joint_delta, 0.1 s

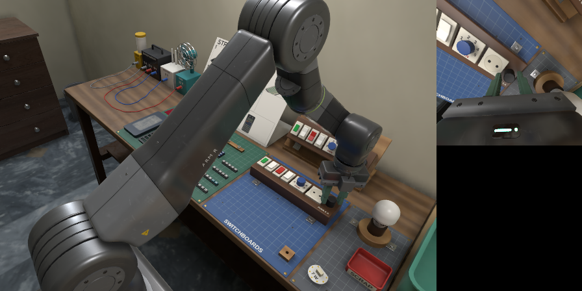R joints 7 60 68 0 53 -50, 652 -137 64, 0 0 -100, 68 -73 0, 33. Torso joints 511. Base. Camera 28 -288 679, 56 54 -63, 71 -70 4

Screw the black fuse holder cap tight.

R500500501499499500479 B500500500
